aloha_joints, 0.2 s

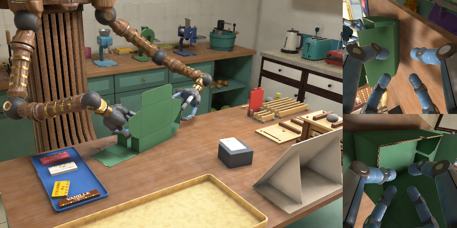R joints 57 35 -75 102 74 -80 -19, 649 -72 97, 8 73 -68, 63 50 60, 39, tips 0 -24 174, 35 0 179, 0 35 179, -26 3 175. L joints 71 50 -87 81 111 -78 -43, 645 267 78, 1 -87 -49, -71 34 -61, 61, tips 0 41 179, 40 0 179, 0 -41 179, -41 0 179. Torso joints 368. Base. Camera 1764 -1062 807, -61 69 -39, 75 67 2
[1.238, 0.879, -1.527, 1.413, 1.939, -1.368, -0.746, 0.31, 0.000, 0.041, 0.179, 0.040, 0.000, 0.179, 0.000, -0.041, 0.179, -0.041, 0.000, 0.179, 1.001, 0.609, -1.314, 1.774, 1.291, -1.395, -0.333, 0.20, 0.000, -0.024, 0.174, 0.035, 0.000, 0.179, 0.000, 0.035, 0.179, -0.026, 0.003, 0.175, 0.368, 0.000, 0.000, 0.000]

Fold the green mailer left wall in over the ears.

[1.232, 0.874, -1.533, 1.423, 1.924, -1.354, -0.735, 0.31, 0.000, 0.041, 0.179, 0.040, 0.000, 0.179, 0.000, -0.041, 0.179, -0.041, 0.000, 0.179, 1.008, 0.590, -1.317, 1.753, 1.298, -1.376, -0.380, 0.26, 0.000, -0.035, 0.178, 0.035, 0.000, 0.179, 0.000, 0.035, 0.179, -0.035, 0.000, 0.179, 0.367, 0.000, 0.000, 0.000]
